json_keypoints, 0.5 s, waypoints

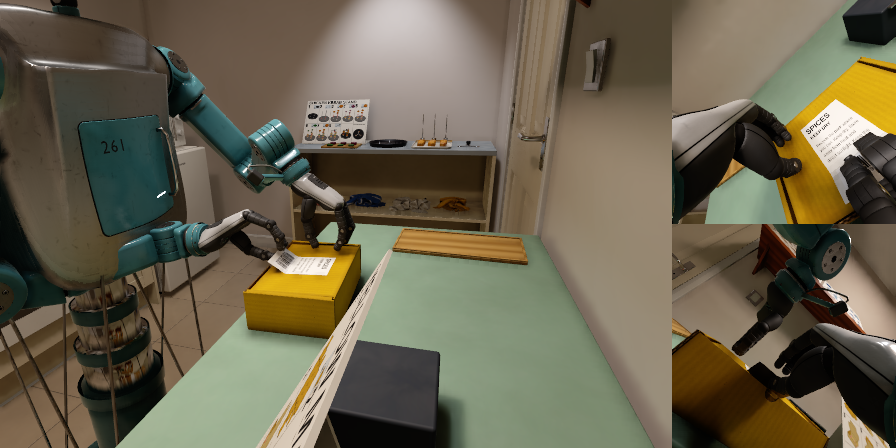R 389 21 887, 86 -5 -50, 50 0 87, 15, tips 15 32 125, 21 61 125, 4 62 125. L 470 83 881, 1 0 -100, -100 4 -1, 31, tips 15 -24 124, 21 -70 126, 4 -70 125. Base. Camera 639 -614 1162, -20 93 -32, 98 20 -3
{"right": {"points": [284.8, 27.4, 946.9, 379.7, 21.2, 871.7, 397.3, 21.1, 902.1], "thumb": [14.9, 31.7, 124.9], "index": [21.3, 61.5, 125.3], "middle": [3.9, 62.2, 125.3]}, "left": {"points": [468.9, 83.1, 1001.2, 444.5, 84.0, 881.0, 495.5, 81.7, 881.4], "thumb": [15.2, -23.8, 124.4], "index": [20.8, -69.9, 125.6], "middle": [4.3, -69.8, 125.5]}, "base": [0.0, 0.0, 0.000]}

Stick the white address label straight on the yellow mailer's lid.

{"right": {"points": [285.1, 26.9, 946.6, 379.7, 21.0, 870.8, 397.7, 20.9, 901.9], "thumb": [14.8, 31.8, 124.9], "index": [21.3, 61.4, 125.4], "middle": [3.9, 62.2, 125.2]}, "left": {"points": [468.8, 83.5, 989.1, 444.4, 84.6, 868.8, 495.3, 82.3, 869.3], "thumb": [15.2, -25.4, 123.9], "index": [20.7, -69.9, 125.7], "middle": [4.2, -69.8, 125.5]}, "base": [0.0, 0.2, 0.000]}
